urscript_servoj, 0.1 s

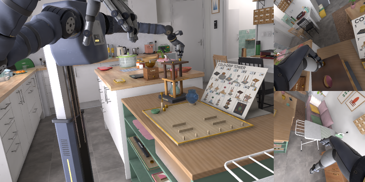R joints -18 69 60 117 81 -98 8, 372 -504 498, 0 0 -100, 100 0 0, 96, tips 15 -12 123, 21 106 124, 4 106 125, -13 107 122, -28 104 102. L joints 82 91 -94 77 67 -53 49, 446 712 319, -2 -4 -100, -61 -79 4, 0, tips 14 -39 124, 17 -51 125, 6 -44 70, -10 -40 63, -21 -39 57. Torso joints 876. Base. Camera 564 -992 496, -27 93 -24, 96 25 -9
servoj([-0.3188, 1.2089, 1.0492, 2.0335, 1.4121, -1.7083, 0.1446]) # right
rq_move(0) # right
set_thumb([0.015, -0.012, 0.123]) # right
set_index([0.021, 0.106, 0.124]) # right
set_middle([0.004, 0.106, 0.125]) # right
set_ring([-0.013, 0.107, 0.122]) # right
set_little([-0.028, 0.104, 0.102]) # right
servoj([1.4358, 1.5815, -1.6337, 1.3375, 1.1733, -0.9267, 0.8568]) # left
rq_move(255) # left
set_thumb([0.014, -0.039, 0.124]) # left
set_index([0.017, -0.051, 0.125]) # left
set_middle([0.006, -0.044, 0.070]) # left
set_ring([-0.010, -0.040, 0.063]) # left
set_little([-0.021, -0.039, 0.057]) # left
set_torso([0.876])
set_base([0.000, 0.000, 0.0000])

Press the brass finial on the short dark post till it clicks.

servoj([-0.3175, 1.2238, 1.0408, 2.0382, 1.4155, -1.7039, 0.1617]) # right
servoj([1.4224, 1.5680, -1.6484, 1.3139, 1.1884, -0.9144, 0.8461]) # left
set_thumb([0.016, -0.047, 0.122]) # left
set_index([0.018, -0.044, 0.123]) # left
set_middle([0.006, -0.044, 0.071]) # left
set_torso([0.875])
set_base([0.000, 0.000, 0.0002])
